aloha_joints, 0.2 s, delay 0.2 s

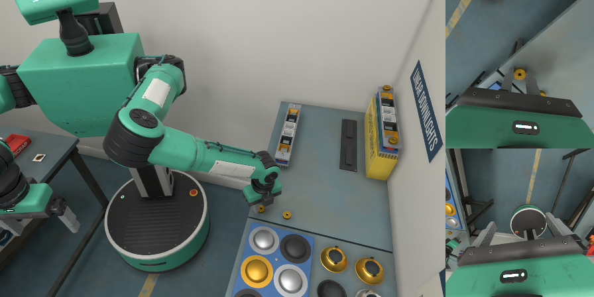R joints 110 11 -90 82 -71 97 -107, 577 39 1115, 0 0 -100, 0 -100 0, 110. L joints 107 -4 125 120 -89 -53 90, 375 524 814, 0 0 -100, -35 94 0, 26. Torso joints 584. Base. Camera 880 430 1633, -69 -2 -72, 3 100 -6
[1.864, -0.064, 2.178, 2.086, -1.550, -0.926, 1.566, 0.24, 1.913, 0.191, -1.564, 1.437, -1.248, 1.685, -1.875, 1.00, 0.584, 0.000, 0.000, 0.000]

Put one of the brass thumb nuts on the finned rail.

[1.959, -0.088, 2.093, 2.137, -1.670, -0.972, 1.621, 0.20, 1.913, 0.191, -1.564, 1.438, -1.248, 1.685, -1.874, 1.00, 0.584, 0.000, 0.000, 0.000]
